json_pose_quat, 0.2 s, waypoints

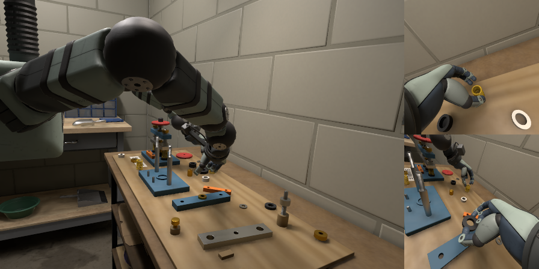R 485 -180 105, -26 46 -85, 87 50 0, 17, tips 14 18 91, 14 58 92, 5 37 57, -9 35 51. L 645 28 65, 11 -45 -88, -97 -26 1, 37, tips 13 -14 104, 20 -64 105, 5 -65 105, -9 -34 55. Base. Camera 146 -787 353, 47 86 -19, 88 -47 6
{"right": {"position": [0.485, -0.180, 0.105], "rotation": [0.237, -0.482, -0.832, -0.137], "gripper": 0.017, "thumb": [0.014, 0.018, 0.091], "index": [0.014, 0.058, 0.092], "middle": [0.005, 0.037, 0.057], "ring": [-0.009, 0.035, 0.051]}, "left": {"position": [0.645, 0.028, 0.065], "rotation": [0.150, 0.769, -0.591, 0.189], "gripper": 0.037, "thumb": [0.013, -0.014, 0.104], "index": [0.020, -0.064, 0.105], "middle": [0.005, -0.065, 0.105], "ring": [-0.009, -0.034, 0.055]}, "base": [0.000, 0.000, 0.000]}

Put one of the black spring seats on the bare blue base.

{"right": {"position": [0.468, -0.148, 0.135], "rotation": [0.237, -0.485, -0.831, -0.137], "gripper": 0.014, "thumb": [0.014, 0.019, 0.090], "index": [0.015, 0.055, 0.090], "ring": [-0.009, 0.034, 0.051]}, "left": {"position": [0.646, 0.027, 0.064], "rotation": [0.149, 0.767, -0.595, 0.186], "gripper": 0.038, "index": [0.020, -0.065, 0.106]}}
